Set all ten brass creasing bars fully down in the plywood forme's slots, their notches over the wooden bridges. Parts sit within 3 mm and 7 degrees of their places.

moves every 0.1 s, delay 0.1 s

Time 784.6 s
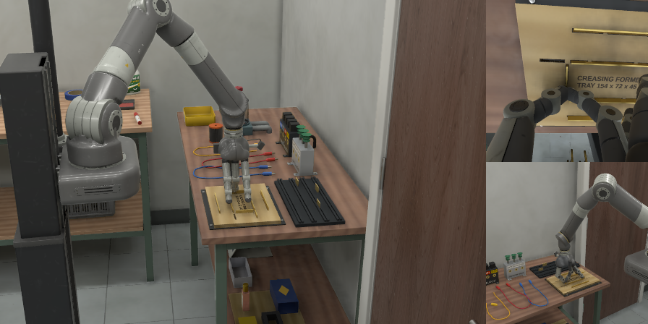C523 R493725736501600497514497401000t500492674i530610669m500505676r470608670e434580718

R499515499i500508494r500508494
R499515499i500508493r500507494
Ri500508494r500506495
hold
hold
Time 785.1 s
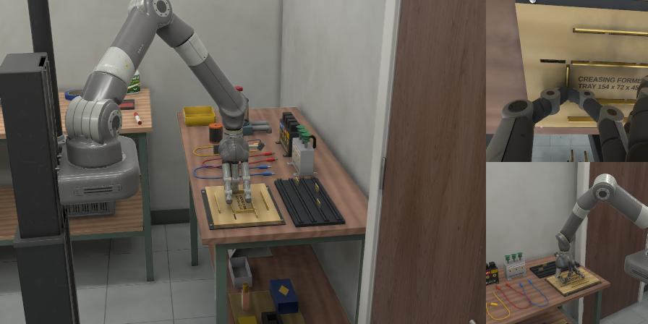C523 R493726737501600497514497401000t500491673i530614666m500506675r470615666e434580718

R499505498t500501500i500501500m500498500r500503498
R499495498500499501500t500501500i500496503m500499500r500500501
R501486499500496500500t500499500m500502500
R505479500500492500500t500497500i500499501m500504500r500501500
R514479502500487500500t500495500i500505496m500504500r500505496
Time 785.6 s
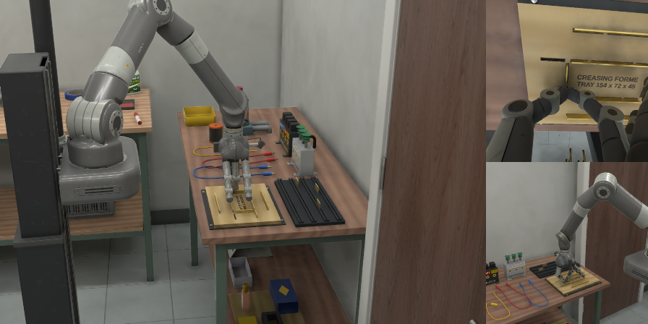C523 R493723736501600497517497401000t500490674i530615665m500508677r470615665e433578716

R524485503499483500500t500495501i500507494m500505501r500508494
R529492503499482500500t500495501i500507494r500508494
R531496504500483500500i500505496m500503501r500505496
R531499504500483500500t500497501i500505496r500503497
R531500503500482500500i500503497
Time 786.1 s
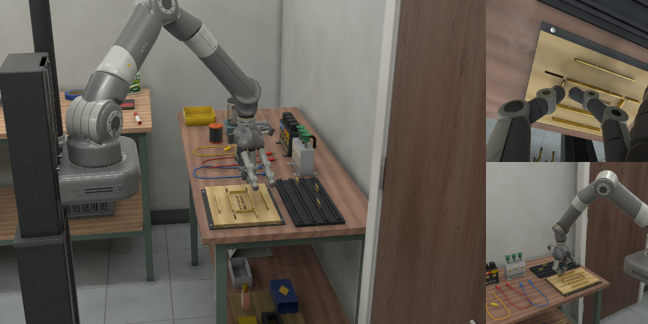C523 R508716738502600497549496413006t500484675i530622659m500514677r470623659e442578712

R531500504500482500500t500499501
R531500503500483500500i500502498r500501499
R531500504501483500500i500504496
R532500504501483499500
R532500503500483499500i500504496
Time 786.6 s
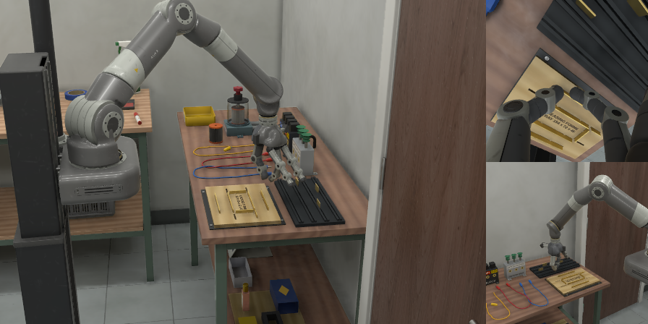C523 R523716740502600497573496432008t500483676i530622660m500514678r470624657e453583710

R531500503500482500500i500504496
R531500504500482500500
R531500504501483499500
R531500503501483499500
R531500503500483500500
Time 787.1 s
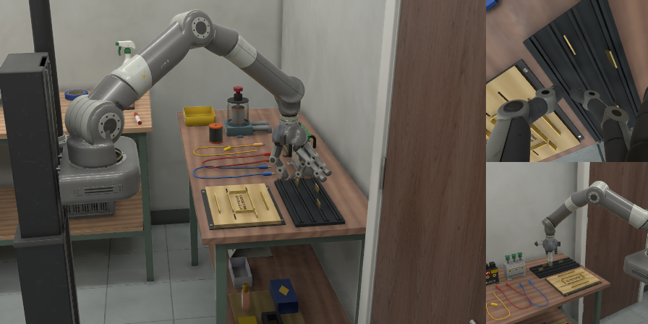C523 R541716742504600498592496461008t500483676i530622659m500514678r470625657e464592706

R532501503500483500500
R531502504501483499500
R527503503501482499500
R523504502500482499500
R516505502500483499500
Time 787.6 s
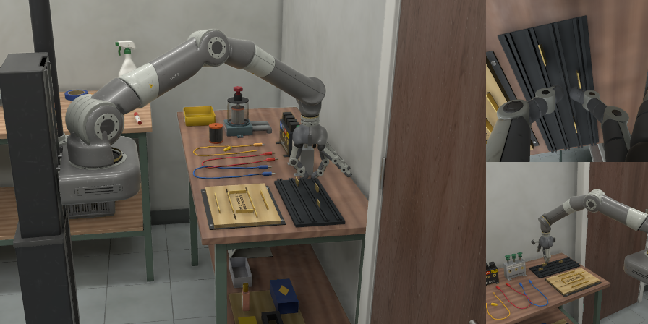C523 R558716743504600500600496494008t500483676i530622659m500514678r470625657e476604702

R509506502501484500500
R503504501501490500500
R501501499
hold
hold
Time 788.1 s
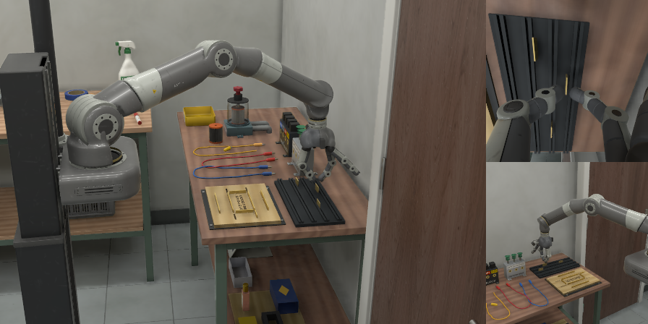C523 R563718744505600501599495516008t500483676i530622659m500514678r470625657e480610700

R500505500
R500509500
R500512500
R500512500
R500510500
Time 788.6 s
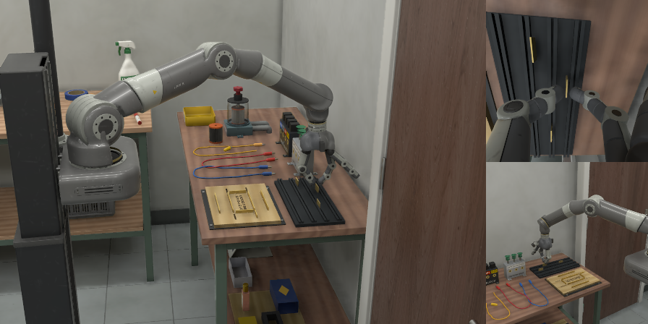C523 R563722744505600501599495516008t500483676i530622659m500514678r470625657e480613700

R500507500
hold
hold
Rt500505500i500503497m500496500
hold
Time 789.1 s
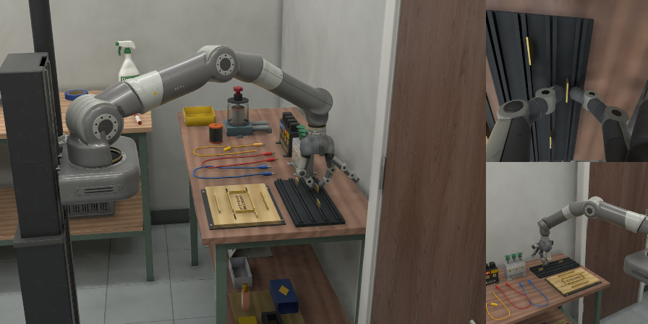C523 R563725744505600501599495516008t500483676i530622659m500514678r470625657e481614700

Rt500505500
Rt500505500m500496500
Rt500501500m500499500
Rt500508496i500501499m500486494r500496503
R500498500t500517491i500498502m500473485r500493506
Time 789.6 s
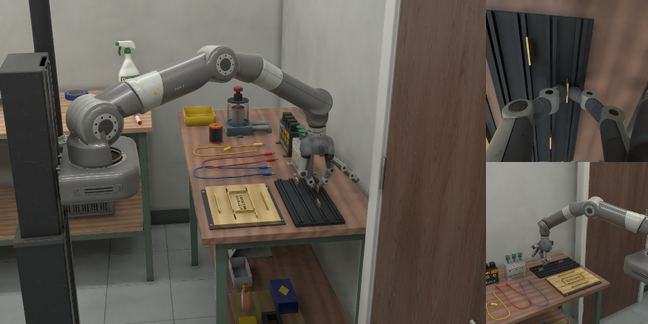C523 R563725744505600501599495516000t500488676i530621660m500511678r470625657e481614700

R500494500t500523487i500494505m500466479r500493506
R500488500i500493506r500492506
R500482500i500492506m500466480r500492506
R493480499i500493505r500492506
R481481499500500499500i500495503r500492505
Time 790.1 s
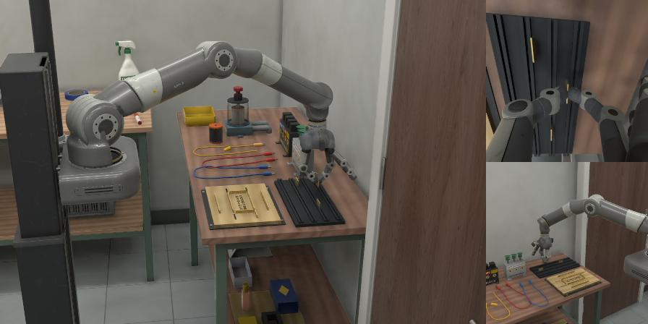C523 R562719744505600501599495516000t500490675i530612667m500509677r470613666e480611700

R468486500500500498500i500496503r500492505
R457492500i500496503r500492505e471460507
R452497499499501499500t500521489i500496503r500492505e470464507
R451499499499501499500i500499500r500492504e471467504
R450500499500500499500e471471503
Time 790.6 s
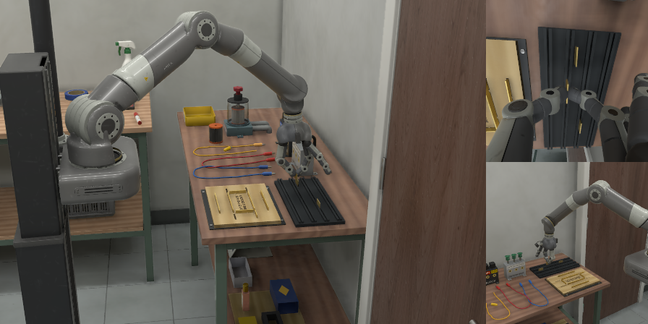C523 R542714744508600501599492515000t500490675i530606672m500509677r470601673e467590702

R450500499500500499500
R450500499r500497501
R452500499500500499500
R456504499
R461508499500501499500
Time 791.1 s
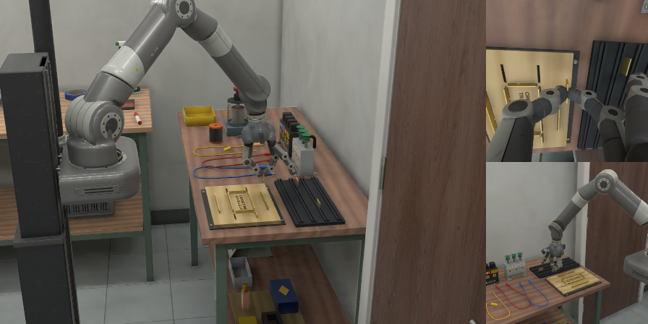C523 R512714744511599502598489515000t500490675i530601674m500509677r470595676e449574703

R472514500
R485518500
R494518499
R498513500500500500500
R499507500
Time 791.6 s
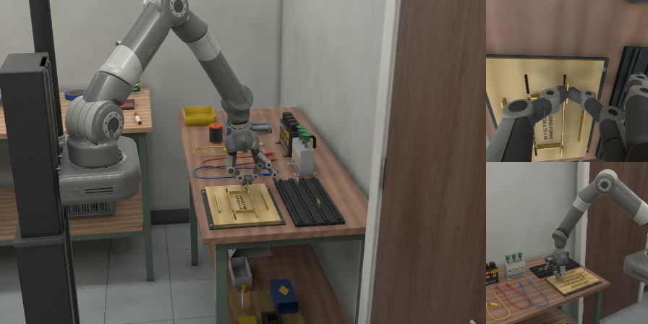C523 R504722744512599502598488514000t500490675i530601674m500509677r470595676e446575707

hold
R501500500
hold
hold
R499501500
R499503500
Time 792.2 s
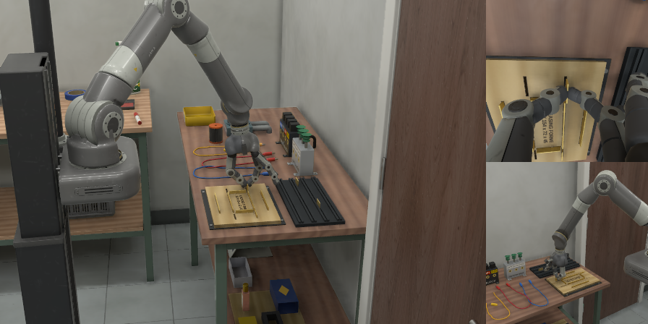C523 R504724744512599502598488514000t500490675i530601674m500509677r470595676e447576707

R499504500
R500504500
R500504500
R500504500
R500504500
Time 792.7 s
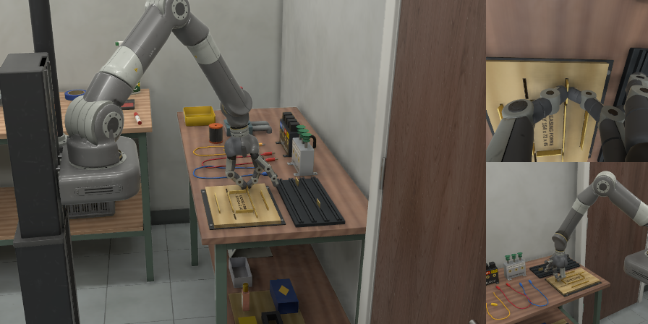C523 R503725744512599502598488514000t500490675i530601674m500509677r470595676e447577708

hold
hold
Rt500516492i500505497m500474486
R500501499t500506498i500502499m500490496
R500500499t500499500i500501500m500501500
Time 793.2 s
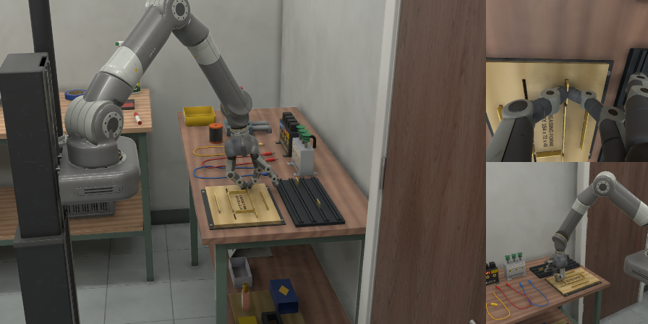C523 R503725744512599502598488514000t500490675i530602674m500509677r470595676e447578708

R500498499t500498500m500502500
R500495499t500497500i500499500m500502500
R500493500i500499501
R501493500499500504500t500498500i500503499m500501500r500505497
R503494500498500509500t500498500i500510494r500513493
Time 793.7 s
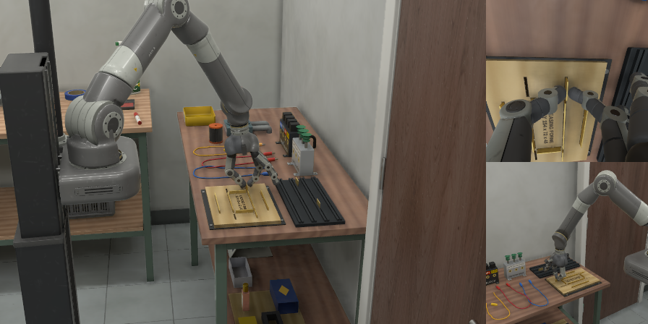C523 R503723744510600501598490514003t500486675i530602674m500512677r470596676e448576707

R503497500499500507500t500498500i500511492m500502500r500517491
R501499500t500498500i500515489r500521487
Ri500510492r500516489
Ri500509493m500501501r500511491
Rt500503501i500511491m500497501r500507494
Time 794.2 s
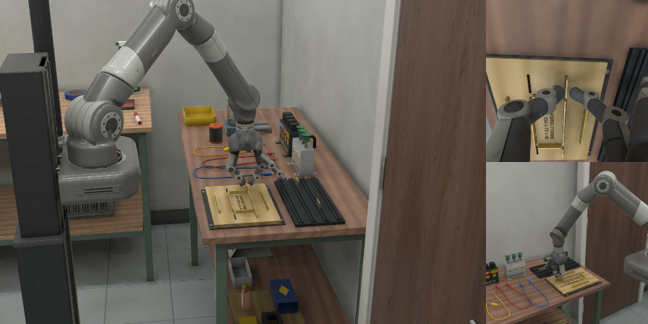C523 R504722744504600500599496514007t500484675i530614666m500514678r470621660e451577705

Rm500496501
Rt500504501m500495500
Rt500505500m500494500
Rt500504498i500502498m500494497r500499501
R500502500t500511495i500498501m500483492r500494505
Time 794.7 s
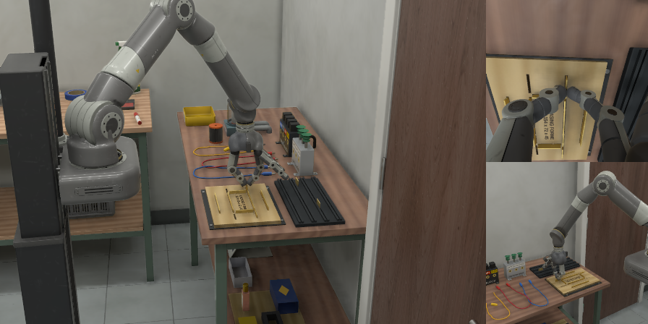C523 R504722744504600501599496514000t500488676i530623658m500509679r470625657e451577705

R500504500t500514493i500492506m500479489r500493506
R499507499t500508497i500489509m500489495r500492506
R498509499t500504499i500492506m500495498r500492506
R498512499i500501499m500495499r500492506
R499515499i500505496r500494504
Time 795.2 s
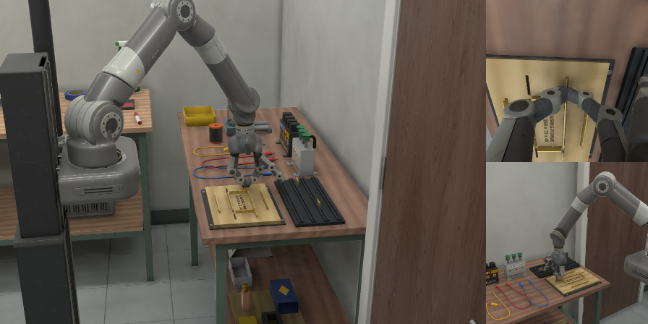C523 R504724744504600501599496514000t500491675i530610669m500505676r470615665e451578706

R499515499i500506495r500499501
R498514499i500503497r500503498
R499515499
Rr500503498
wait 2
R499505499t500502500m500497500
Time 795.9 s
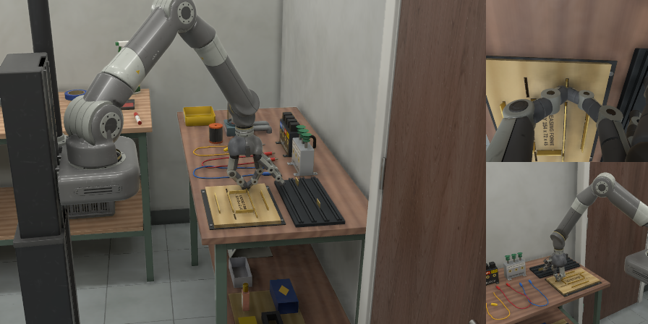C523 R504726744504600501599496514000t500491674i530615664m500505676r470615665e452579707

R499495499t500500501m500499500r500499501
R501487499t500498500m500501500
R505479501500499500500t500494500i500502499m500505500r500501499
R516479505t500494500i500506496m500505500r500505495
R529484509i500507495m500505500r500508494
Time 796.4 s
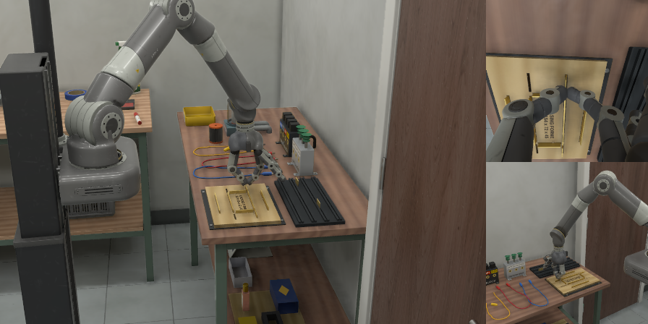C523 R505719744504600501599496515000t500488675i530617663m500510677r470615665e451576704

R539492512t500496501i500506495m500504501r500508494
R545497514500499499500r500505496
R548500514r500502498
R547500515t500499500i500503497m500501500r500501499
R543501513r500504496
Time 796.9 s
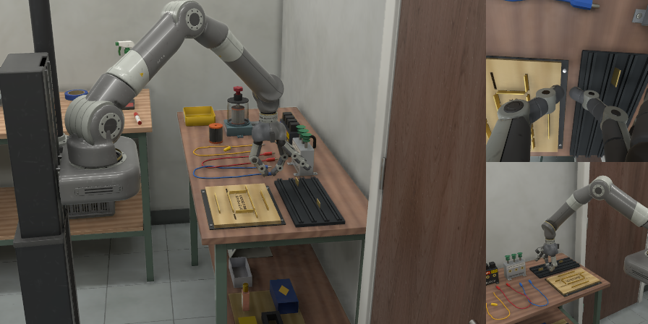C523 R526716750504600500599496516007t500483676i530622660m500514678r470622660e459585706

R537501511501499499500
R530502509
R523504507
R515506505r500503497
R508506503
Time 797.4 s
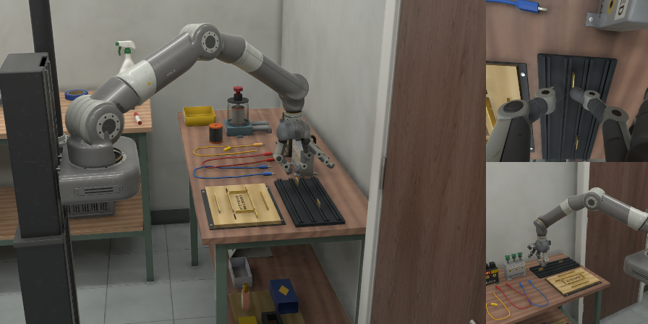C523 R546717756504600501598496517008t500483676i530622659m500515678r470622659e471602707

R503504501
R501501500500499499500r500505496
hold
Rr500503497
hold
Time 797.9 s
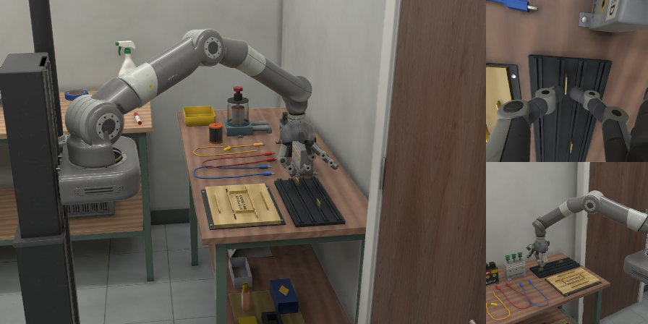C523 R547719757505600501598495518008t500483676i530622659m500515678r470624657e471604707

R500504500
R499508500
R499512500
R500512500
R500510500
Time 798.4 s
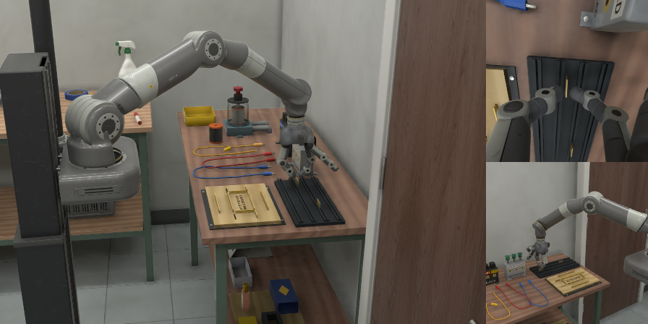C523 R547723757505600500598495518008t500483676i530622659m500515678r470625657e472606708

R500506500
R500503500
R500501500
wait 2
Rt500505500i500503497m500495500
hold
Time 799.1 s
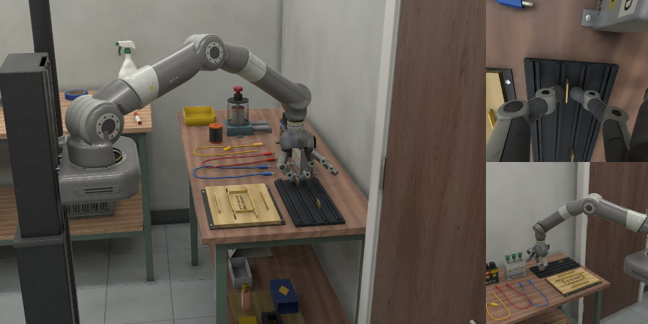C523 R547725757505600501598495518008t500483676i530622659m500515678r470625657e472607708

Rm500495500
Rt500505500i500503497m500495500
Rt500503499m500494498r500499501
Rt500512494i500500499m500481490r500494505
R500499499t500520489i500497503m500469481r500493506
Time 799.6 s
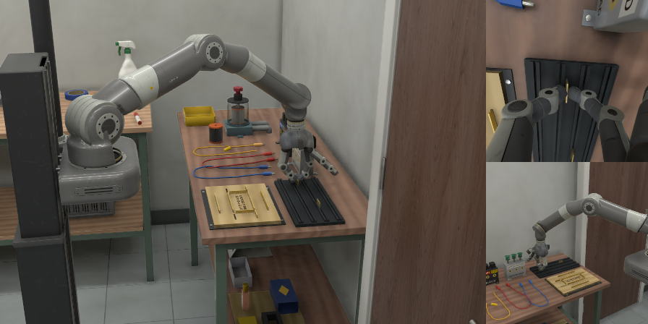C523 R547725757505600501598495518000t500488676i530621660m500510679r470625657e472607708

R500495499t500522488i500494505m500466479r500493506
R500487500i500493505m500466479r500492506
R500480500t500521489i500493505r500492506
R493478498i500494504r500492506
R480481495501500499500i500493504r500492505
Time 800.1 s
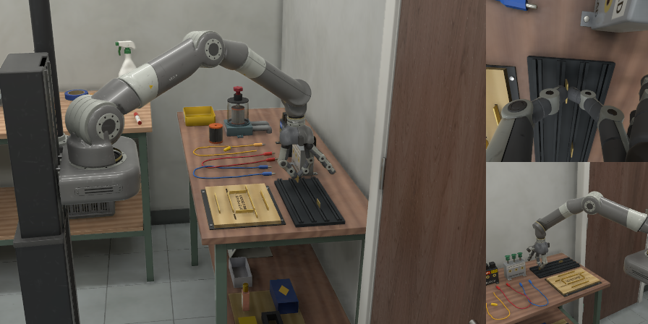C523 R547718757506600501598494518000t500489675i530611668m500508677r470613666e470601707

R466487491i500493504r500492505
R457493489500501499500i500493504r500492505
R452498488500501499500i500493504r500492504
R451500487500501499500
R451500486499501499500
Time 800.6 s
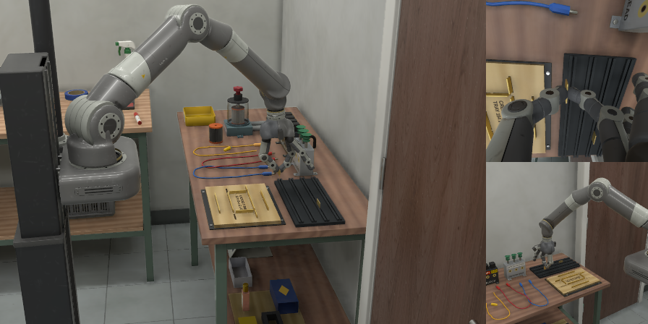C523 R525714751508600502598492517000t500489675i530601674m500508677r470601674e456581705

R450500486499500499500i500497501r500496502
R451500487500500499500
R452500487500501499500
R455503487i500497501r500498501
R460507489499501500500
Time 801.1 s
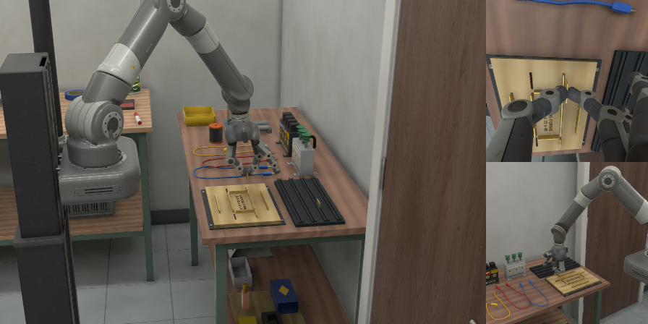C523 R498714744511599503598488515000t500489675i530597675m500508677r470596676e441568703

R471513492499501499500
R484518496
R493518498500500500500
R498514499
R500508499
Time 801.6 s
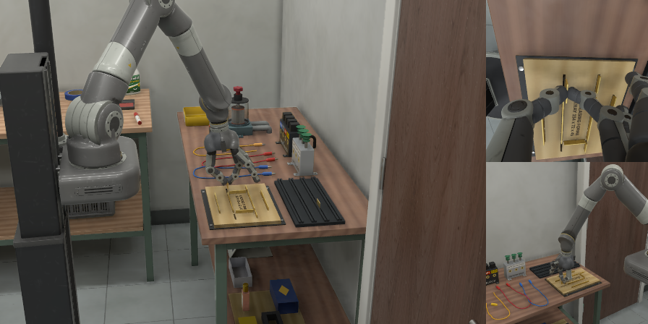C523 R487722742513599502598487514000t500489675i530595676m500508677r470595676e438570706

R500503500
hold
hold
R500501500
R500502501
R500503500
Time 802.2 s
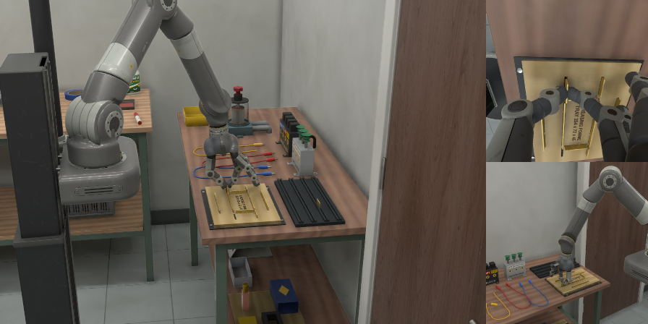C523 R487724742512599502598487515000t500489675i530595676m500508677r470595676e438571707

R500503500
R500504500
R500506500
hold
hold
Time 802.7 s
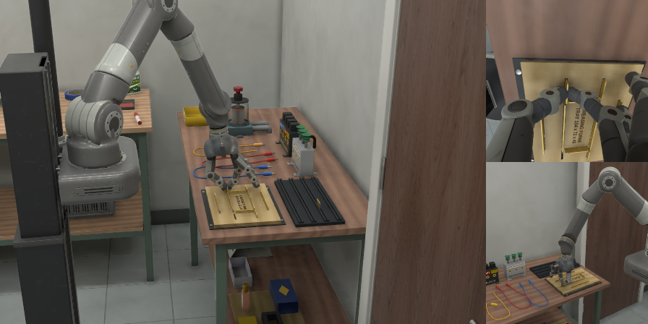C523 R487725742513599502598487515000t500490674i530595676m500509677r470595676e439572708

hold
Rt500511495m500481491
R500502499t500499500m500499500
R500500499t500498500m500501500
R500498499t500497500m500502500
R500495500
R500493500500500501500
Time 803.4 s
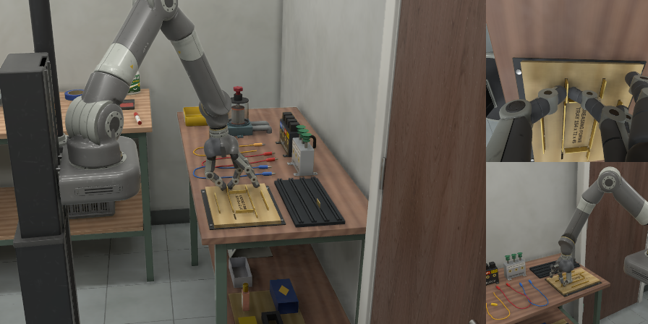C523 R487724742512599502598487515002t500487675i530595676m500512678r470595676e439571707

R501493500499500505500
R503494499499500508500t500499500i500514493m500502500r500514492
R503497499499500506500t500498501i500517491m500503500r500520488
Ri500517490r500520487
R498500500500500501500t500498501i500515489r500515490
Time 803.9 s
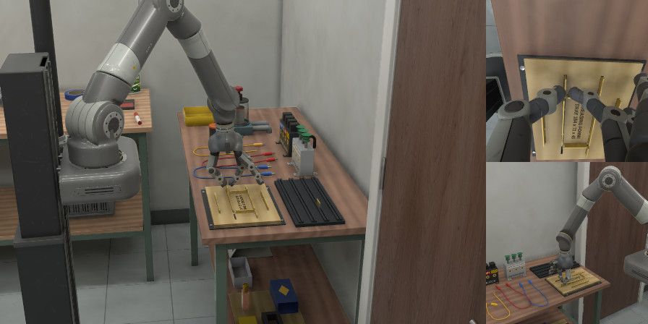C523 R488722742504600501599496515004t500486675i530608669m500513678r470609668e443571704

Ri500513490r500510492
R501500500i500510492r500508494
Rt500503500i500506495m500497500r500505496
Rt500504500m500496500
Rt500504500r500501499
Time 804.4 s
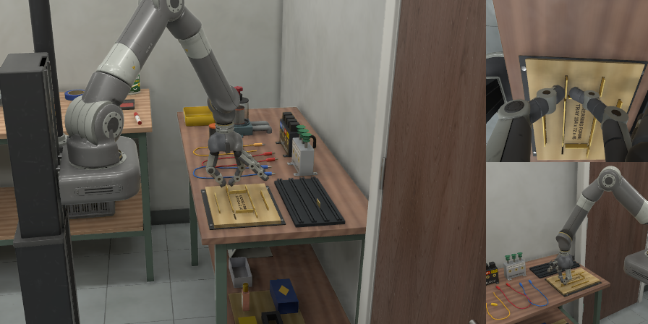C523 R487722742504600501599496515004t500485676i530624658m500513678r470624657e444571704

Rt500504500m500496500
Rt500504500m500496500
R500502500t500501499m500498499
R500504499t500509496i500496503m500486494r500496504
R500507499t500505498i500493506m500492497r500493506
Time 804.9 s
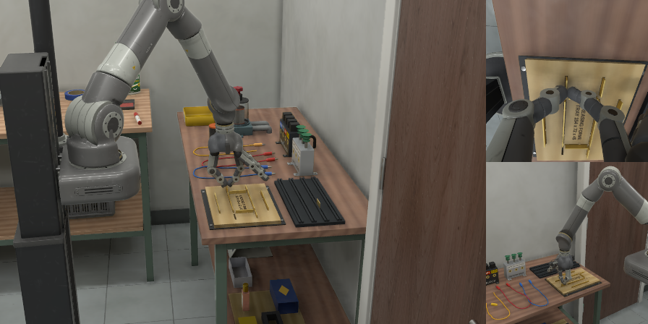C523 R487723742504600501599496515000t500489675i530623658m500509677r470624657e444572704

R499508499t500503500i500492506m500496499r500493506
R498511499t500503499i500492506m500496499r500494505
R498515499r500496503
R498516498i500498502r500498501
R498516498i500501500r500500499
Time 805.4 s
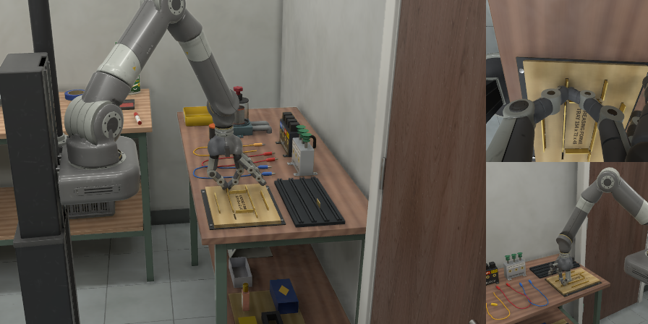C523 R487726742504600501599496515000t500492674i530614665m500508677r470615665e445573705

R498513498t500502500i500502499r500500499
hold
hold
R499504499t500501500m500497499
R499495499t500500499m500499500
R500487498t500499500m500501500
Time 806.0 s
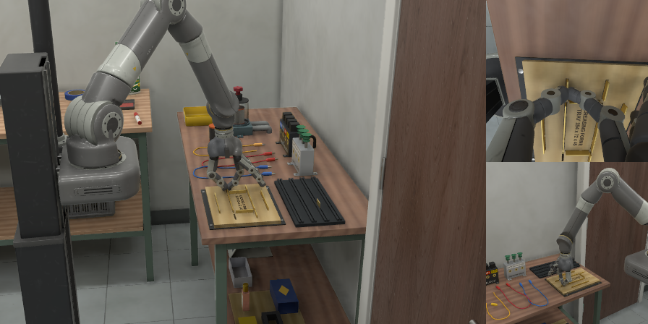C523 R487725742504600501599496515000t500492674i530616664m500508677r470615664e444573705

R504479497t500497500m500503500
R515478494t500494501i500504497m500504500r500505497e498490492
R527484490t500494501i500506495m500504501r500506496e506495492
R538491487t500495501i500507494r500506495e516501490
R545496484t500496501m500503501r500504496e523507490
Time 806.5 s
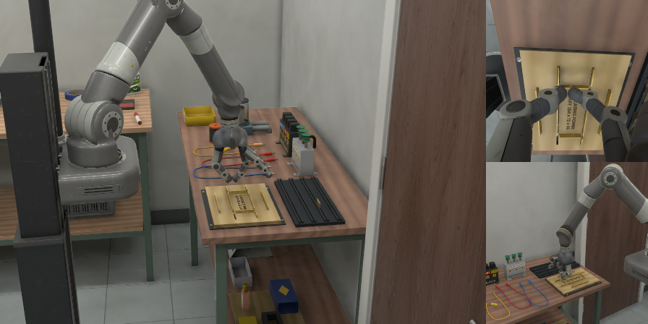C523 R493717739504600501599496515002t500487675i530619662m500512677r470620661e444569701

R547499483i500504497r500504497e525509491
R547500483500500499500e525510491
R548501483
R548500483
R547500483i500502498
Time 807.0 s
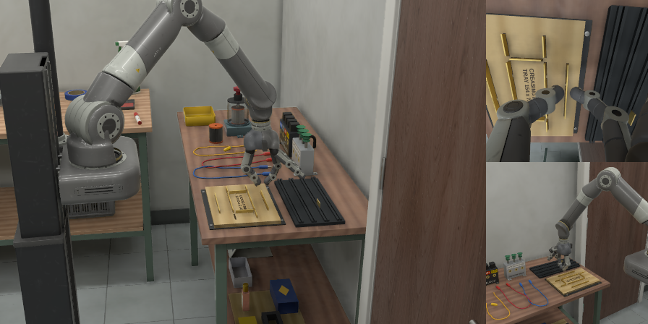C523 R519716729504600501599496515008t500483676i530623658m500515678r470625657e458574695

R547500483i500502498
R547500483
R546500483
R542500485i500503497
R536501487
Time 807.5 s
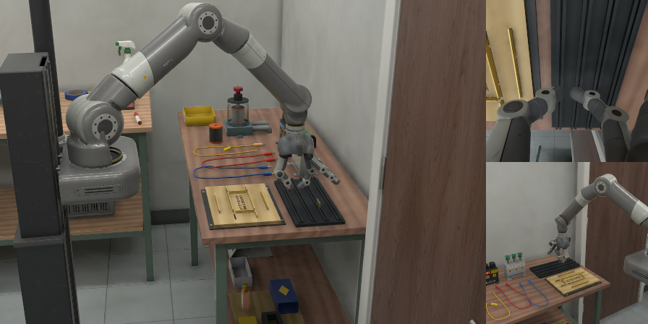C523 R547716718504600501599496515009t500483676i530623659m500515678r470625657e474586689

R529503489
R523505492500500498500
R515505495
R507505497
R503503499
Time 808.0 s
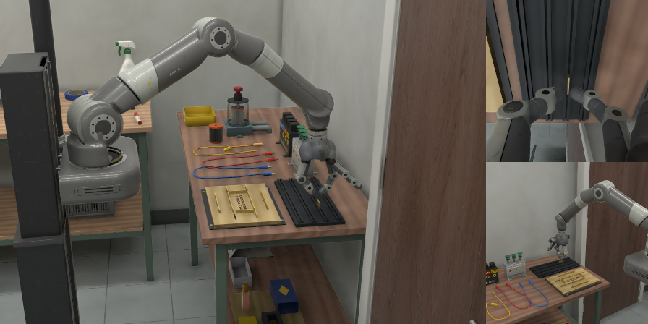C523 R560718714505600501599495515009t500483676i530623659m500515678r470625657e480592687

hold
hold
hold
R499505500
R499509500
R499512500
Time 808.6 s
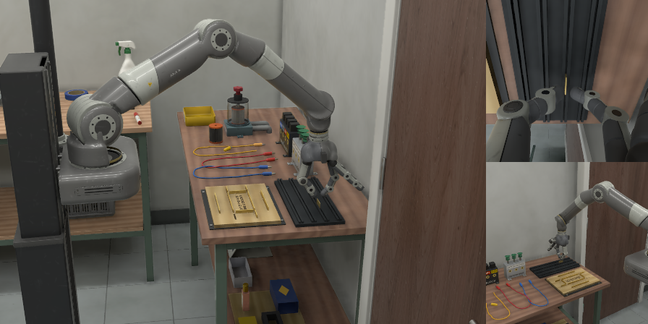C523 R560720714505600501599495515009t500483676i530623659m500515678r470625657e480594687

R500512499
R500510499
R500507500
hold
hold
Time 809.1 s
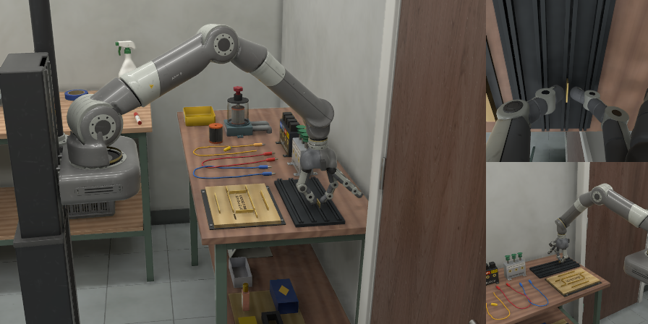C523 R560725713505600501599495515009t500483676i530623659m500515678r470625657e482597687

hold
hold
Rt500504500i500502498m500496500
Rm500495500
Rt500504500m500495500
Rt500504500m500495500
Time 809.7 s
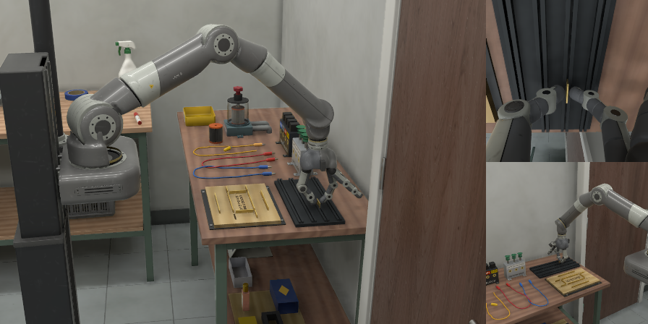C523 R560725714505600501599495515004t500485676i530622660m500512678r470625657e482597687

Rt500504500m500495500
Rt500504499m500493497
Rt500512494i500499500m500479489r500496503
R500496500t500520489i500496503m500468480r500493506
R500490500t500522487i500493506m500466478r500492506
